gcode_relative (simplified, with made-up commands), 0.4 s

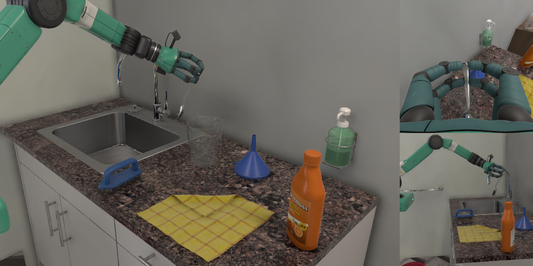R 804 9 341, 74 -53 -42, -63 -77 -13, 7, tips 18 -12 130, 18 10 130, -18 11 131, -18 -11 131. Camera 8 -855 636, 62 68 -39, 74 -67 1

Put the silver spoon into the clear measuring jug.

G91 G1 X60.2 Y9.0 Z7.6 A-10.6 B-4.1 C8.5 S0.0
